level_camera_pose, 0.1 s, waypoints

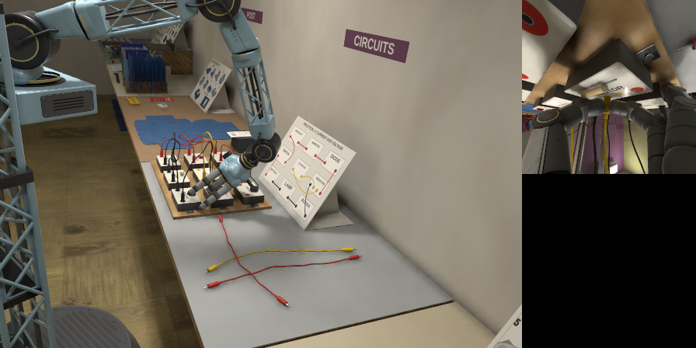R -120 654 1378, -63 72 30, -41 2 -91, 4, tips 0 -18 158, 30 95 176, 0 9 160, -30 95 176. Base. Camera 712, 3 39 92, 100 -8 0
R470664595437572530459502409004t500500500i500500500m500500500r500500500 B500500500

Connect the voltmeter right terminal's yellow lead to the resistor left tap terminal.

R470664595437572530459502409010t500496500m500503500
